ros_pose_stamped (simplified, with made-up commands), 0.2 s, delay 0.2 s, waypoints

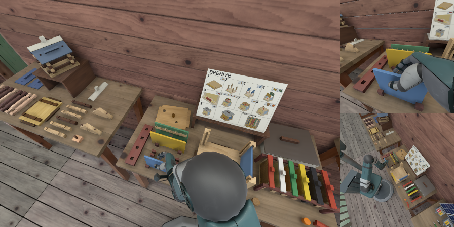R -1 513 127, -53 44 -73, 64 77 1, 28, tips 15 26 125, 21 68 126, 4 69 126. Base. Head 70 53. Camera -34 244 873, 21 57 -80, 94 -35 0
pose: {position: {x: -0.0008, y: 0.5131, z: 0.1272}, orientation: {x: -0.313, y: -0.875, z: -0.127, w: 0.347}}
gripper: {position: 0.0277}
thumb: {thumb_x: 0.0153, thumb_y: 0.0257, thumb_z: 0.1246}
index: {index_x: 0.0213, index_y: 0.0681, index_z: 0.1257}
middle: {middle_x: 0.0042, middle_y: 0.0686, middle_z: 0.1257}
base: {forward: 0.0000, left: 0.0000, turn_left: 0.000}
head: {pan: 1.217, tilt: 0.919}

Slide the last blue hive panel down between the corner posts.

pose: {position: {x: -0.0007, y: 0.5131, z: 0.1278}, orientation: {x: -0.312, y: -0.875, z: -0.128, w: 0.348}}
gripper: {position: 0.0212}
thumb: {thumb_x: 0.0152, thumb_y: 0.0312, thumb_z: 0.1247}
index: {index_x: 0.0213, index_y: 0.0623, index_z: 0.1257}
middle: {middle_x: 0.0042, middle_y: 0.0636, middle_z: 0.1255}
